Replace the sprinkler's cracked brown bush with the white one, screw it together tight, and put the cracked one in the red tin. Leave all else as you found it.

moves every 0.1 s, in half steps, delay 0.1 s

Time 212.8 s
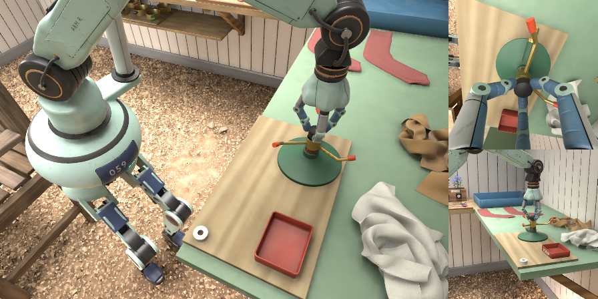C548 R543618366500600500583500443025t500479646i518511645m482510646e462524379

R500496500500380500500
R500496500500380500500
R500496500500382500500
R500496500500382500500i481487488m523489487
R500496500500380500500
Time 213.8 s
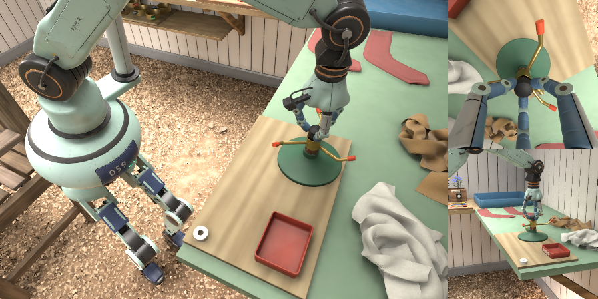C548 R543617366500600500494500600025t500479646i518511645m482510646e462524379

R497496500499382498500
R497496500499386498500t500514494i485490492m518492491
R500496500500402500500t500505498i495496498m506497498
R500496500500420500500t500499500i501500500m499501500
R499498498500454500500t500497500i503501500m498501500
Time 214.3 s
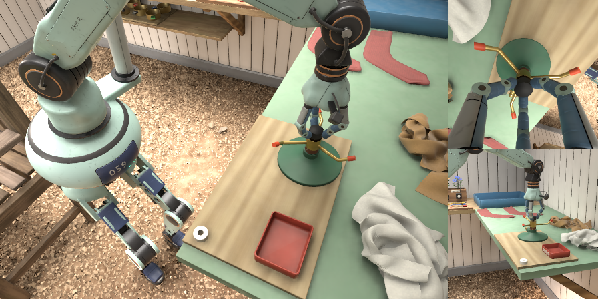C548 R543617366500600500412500548027t500479646i519512646m481511646e462524379

R498498501500484500500t500495500i504502500m496502500
R500500500t500492500i507504500m494504500
Rt500494500i505503501
hold
R498500501500506500500
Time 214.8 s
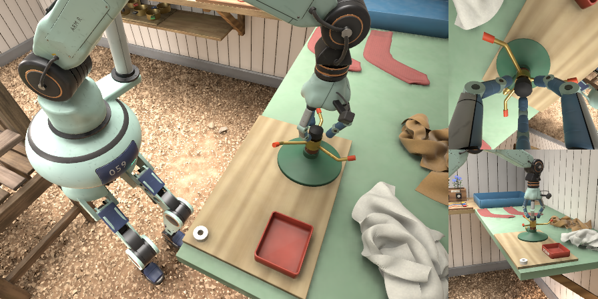C548 R543617366500600500407500535043t500470646i525515646m475514646e462524379

R498500501500532500500i501500500
R500500500500562500500
R500500500500590500500
R500500500500608500500
R500500500500616500500
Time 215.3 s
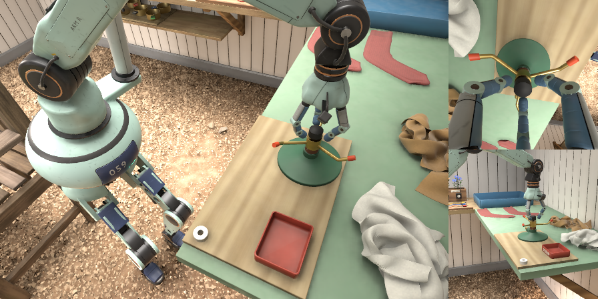C548 R543617366500600500438500578044t500470646i526515646m474515646e462524379

R500500500500618500500
R500500500500618500500
R501500502500620500500
R501500502501620502500
R500500500501618502500
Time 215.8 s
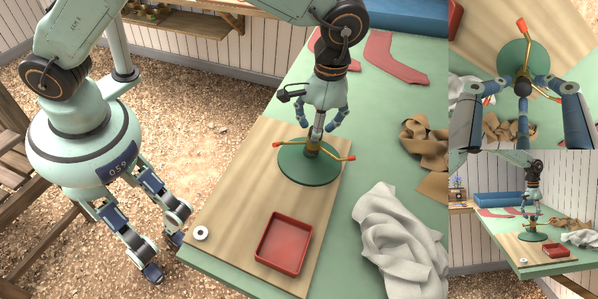C548 R543617366500600500542500591044t500470646i526515646m474515646e462524380

R499500498500618500500
R500500500500618500500
R500500500500618500500
R500500500500620500500
R500500500500618500500
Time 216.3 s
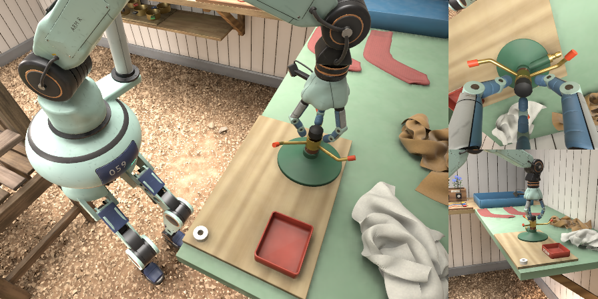C548 R543617366500600500600500503044t500470646i526515646m474515646e462524379

R500500500500620500500
R500500500500618500500
R500500500500620500500
R500500500500618500500
R500500500500618500500
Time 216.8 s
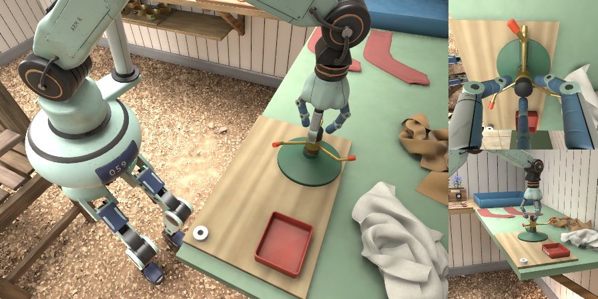C548 R543617366500600500546500411044t500470646i526515646m474515646e462524379

R500500500500618500500
R500500500500618500500
R500500500500618500500
R500500500500616500500
R500500500500620500500
